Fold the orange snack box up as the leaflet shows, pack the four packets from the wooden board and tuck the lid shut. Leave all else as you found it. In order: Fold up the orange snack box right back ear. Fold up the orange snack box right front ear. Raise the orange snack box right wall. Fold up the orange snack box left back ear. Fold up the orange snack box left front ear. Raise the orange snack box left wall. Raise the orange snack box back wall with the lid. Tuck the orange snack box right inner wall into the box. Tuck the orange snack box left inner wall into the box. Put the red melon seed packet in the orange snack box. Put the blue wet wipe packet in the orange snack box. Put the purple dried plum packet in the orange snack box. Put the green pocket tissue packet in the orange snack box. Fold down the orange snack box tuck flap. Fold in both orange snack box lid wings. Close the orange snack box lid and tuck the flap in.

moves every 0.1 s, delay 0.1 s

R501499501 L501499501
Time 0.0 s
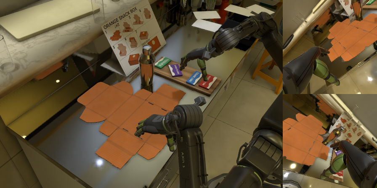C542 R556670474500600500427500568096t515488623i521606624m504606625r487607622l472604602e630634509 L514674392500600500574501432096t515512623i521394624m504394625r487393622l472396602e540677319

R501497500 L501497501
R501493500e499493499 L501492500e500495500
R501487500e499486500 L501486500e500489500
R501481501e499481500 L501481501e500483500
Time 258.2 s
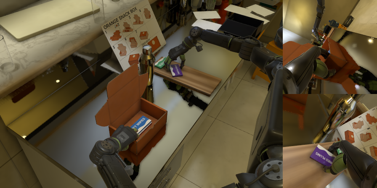C542 R550719549500600500401500485053t515512625i524580626m507580626r490541558l478540553e625662503 L487711417497589546432532434033t515477625i524429626m506429625r490460567l479461560e509671317

R514457482500505500500m499488497r500501498l500501498
R520463472500510499500
R522472463500514499500
R520478457499515500500
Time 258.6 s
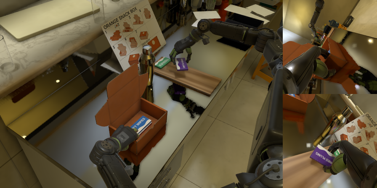C542 R556702541500600501400500497053t515512625i524580626m506579626r490542556l478542551e641652505 L487710416497589546432532434033t515477625i524429626m506429625r490460567l479461560e509671317

R510483453499515500500
R498487451499514500500
R487490451499513500500
R481492453499512500500
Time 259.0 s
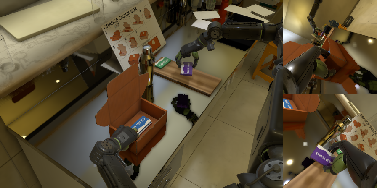C542 R559696520500600501402500518053t515512625i524580626m506579626r490542556l478542551e656642502 L487710416497588546432532434033t515477625i524429626m506429625r490460567l479461560e509671317

R477494455499510500500
R475495456499510500500
R474495456499510500500
R473495456500509500500
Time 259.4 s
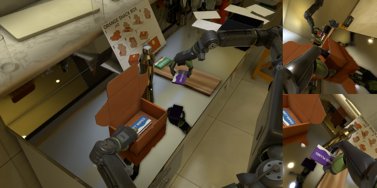C542 R548694501500600500406500534053t515512625i524580626m506579626r490542556l478542551e649647504 L487711417497589546432532434033t515477625i524429626m506429625r490460567l479461560e509671317

R472496457500509500500e451522502
R472497457500509500500
R472498458500508500500
R471498459500507499500
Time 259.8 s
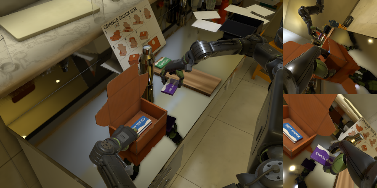C542 R535693482500600500412500547053t515512625i524580626m506579626r490542556l478542551e628657505 L487711416497589546432532434033t515477625i524429626m506429625r490460567l479461560e509671317

R469498460500506499500
R468500460500506500500
R468500461500506500500
R468500462500505500500e450504474
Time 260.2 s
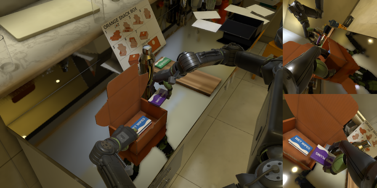C542 R519693463500600500417500556053t515512625i524580626m506579626r490542556l478542551e597666495 L487711416497589546432532434033t515477625i524429626m506429625r490460567l479461560e509671317

R468505463500505500500e455503472
R469510466500505501500e460505470
R475523477500503501500e476511476
R481536490e491515484
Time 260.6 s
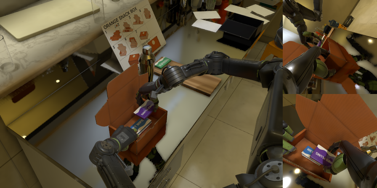C542 R506697450500600500421500561053t515512625i524580626m506579626r490542556l478542551e583667486 L487711416497588547432532434033t515477625i524429626m506429625r490460567l479461560e509671317

R489538498500501500500e499515491
R495531501
R498522501
R499515501
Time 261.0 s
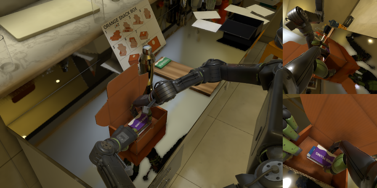C542 R501712448501600500422501562053t515512625i524580626m506579626r490542556l478542551e580673481 L487711416497588547432532434033t515477625i524429626m506429625r490460567l479461560e509671317

R501509501
R501503501500500501500
hold
R502499500
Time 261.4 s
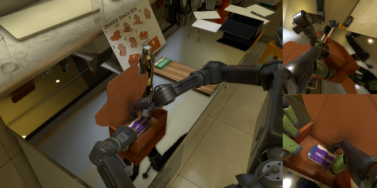C542 R501715449500600500422500562053t515512625i524580626m506579626r490542556l478542551e581675480 L487710416497588547432532434033t515477625i524429626m506429625r490460567l479461560e509671317

Rt500518498i499492499m500490498r500501499
Rt500508499i500497499m500496499r500501500
R501499500t500499500i500501500m500501500r500499500
Rt500497500i500503500m500503500r500499500
Rt500496500i500505500m500505500
Rt500494500i500507500m500508500r500499502l501498502
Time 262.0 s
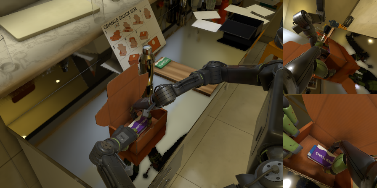C542 R501715449500600500422500562057t515510625i524582625m506581626r490542556l478542551e582675480 L487711416497588547432532434033t515477625i524429626m506429625r490460567l479461560e509671317

Rt500496500i500505500m500505500r500499506l501497503
Rt500499500i500502500r500500505l500498505
R501497500r500500503l500499504
R503480498r500500502
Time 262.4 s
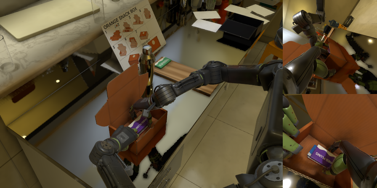C542 R501715449500600500422500562067t515505625i524588625m506588626r490541561l478539555e581675480 L487711416497588547432532434033t515477625i524429626m506429625r490460567l479461560e509671317

R506459497t500497500i500503500m500503500r500500502l501500502
R512452503
R520457512i500503500r500500502l501500502e506480516
R528471524r500500502e520484524
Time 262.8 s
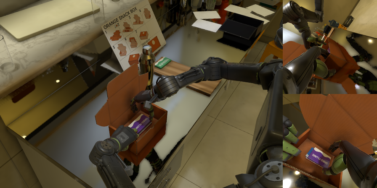C542 R503701449500600500422500562071t515504625i524590625m506590626r490541563l479539558e580670482 L487711416497588547432532434033t515477625i524429626m506429625r490460567l479461560e509671317

R534486534
R538494539r500500502l500500501
R538496539
R537497539
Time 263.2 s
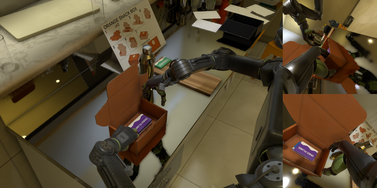C542 R517693462500600500422500562073t515503625i524591625m506590626r490541565l479539559e594666494 L487711416497588547432532434033t515477625i524429626m506429625r490460567l479461560e509671317

R536498539
R535498540e554486517
R534499541e554482513
R533500542e554480509
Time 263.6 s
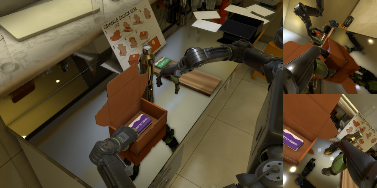C542 R533693480500600500422500562073t515503625i524591625m506590626r490541566l479539560e617662503 L487710416497588547432532434033t515477625i524429626m506429625r490460567l479461560e509671317

R532501542
R531502542
R530502543
R528502544
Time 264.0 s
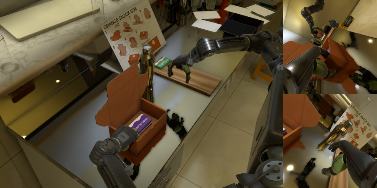C542 R548694499500600500422500562073t515503625i524591625m506590626r490541566l479539560e641652505 L487710416497588546432532434033t515477625i524429626m506429625r490460567l479461560e509671317

R526502544
R520503547
R512504549500500501500
R499506550
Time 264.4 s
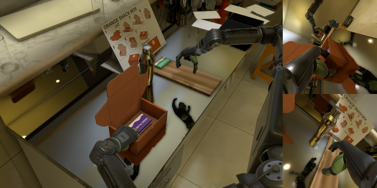C542 R559695519500600500422501562073t515503625i524591625m506590626r490541566l479539560e655643502 L487710416497588546432532434033t515477625i524429626m506429625r490460567l479461560e509671317

R488507549
R478507545
R471507542
R468506540e452520504
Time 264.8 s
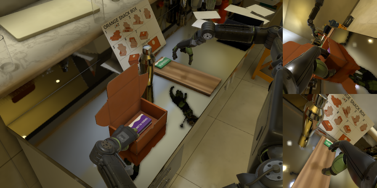C542 R555699541500600499422501562073t515503625i524591625m506590626r490541566l479539560e647649504 L487710417497589546432532434033t515477625i524429626m506429625r490460567l479461560e509671317

R467506540
R469506537
R472506532
R478504526502500501500
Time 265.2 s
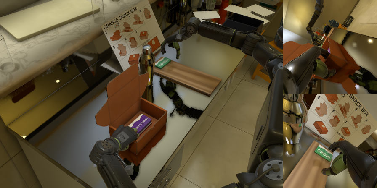C542 R540704562501600499422501562073t515503625i524591625m506590626r490541566l479539560e619657504 L487711417497589546432532434033t515477625i524429626m506429625r490460567l479461560e509671317

R487501512
R496498501
hold
hold
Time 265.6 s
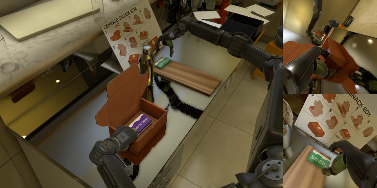C542 R535705567500600500422500562073t515503625i524591625m506590626r490541566l479539560e612657503 L487711417497589546432532434033t515477625i524429626m506429625r490460567l479461560e509671317

hold
hold
R499498498
R499498498
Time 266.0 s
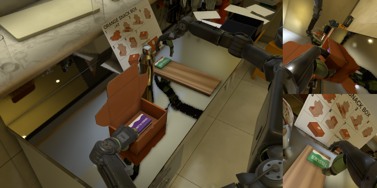C542 R535705567500600500422500562073t515503625i524591625m506590626r490541566l479539560e613657503 L487711416497589546432532434033t515477625i524429626m506429625r490460567l479461560e509671317

hold
hold
R501514499500501500500
R501529500
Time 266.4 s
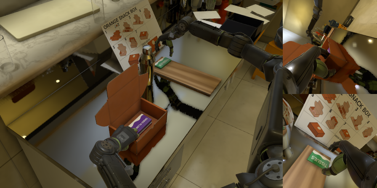C542 R535707567500600500422500563073t515503625i524591625m506590626r490541566l479539560e612658503 L487710416497588546432532434033t515477625i524429626m506429625r490460567l479461560e509671317

R501529499500501500500
R500519499
R501514499
R500510498
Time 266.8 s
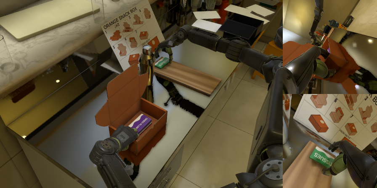C542 R535717567500600500422500563073t515503625i524591625m506590626r490541566l479539560e610661501 L487711417497589546432532434033t515477625i524429626m506429625r490460567l479461560e509671317

R501505498
hold
hold
Rt500505500i500494500m500494500
Rt500511500i500488500m500488500
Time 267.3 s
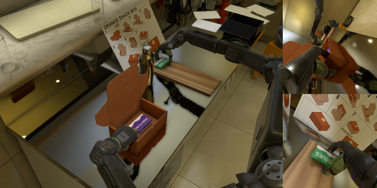C542 R535720567500600500422500563073t515503625i524591625m506590626r490541566l479539560e609663501 L487710416497589546432532434033t515477625i524429626m506429625r490460567l479461560e509671317

Rt500511500i500488500m500488500
Rt500511500i500488500m500488500
Rt500510500i500495500m500494500
Rt500499500i500499500m500499500
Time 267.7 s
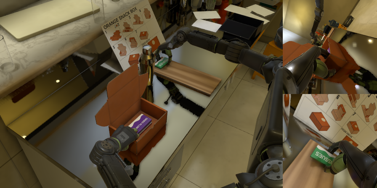C542 R535720567500600500422500563049t515513625i524577626m506577626r490541566l479539560e609663501 L487710416497589546432532434033t515477625i524429626m506429625r490460567l479461560e509671317

Rt501507499i499498499m500497498r500500499l500501499
Rt501514498i499493499m500493498r500500497l500500498
Rt501521496i499491498m500490497l501500497
Rt501519497r500500497l501500497
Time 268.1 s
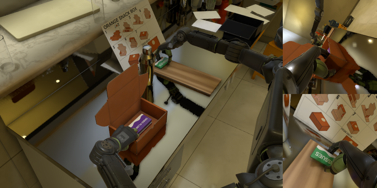C542 R535720567500600500422500563048t515514625i523577625m507577625r490541565l479539559e609663501 L487710416497589546432532434033t515477625i524429626m506429625r490460567l479461560e509671317

Rt501521496i499488498m499488497r500500497
Rl501500497
Rr499500497l500500498
Ri499489499l500500498
Rr500500497l500501498
